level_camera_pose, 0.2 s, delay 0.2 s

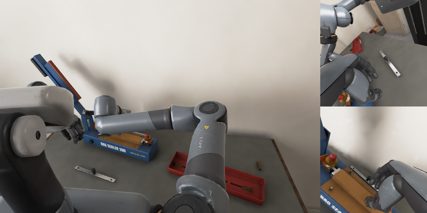R -182 558 686, 1 100 6, 26 -6 96, 28, tips 17 24 123, 25 68 124, 6 68 124, -13 40 66. L -377 559 625, 5 100 -2, -92 5 38, 25, tips 17 -26 124, 25 -68 125, 6 -67 125, -13 -40 66. Camera 673, -1 55 84, 100 2 0
R454640421501600506526494596028t500500500i500500500m500500500r500500500 L406640406505600498408505538025t500500500i500500500m500500500r500500500

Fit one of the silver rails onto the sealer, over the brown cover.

R457643429499600506496494600021t500504500i500498500m500499500 Lm500499500
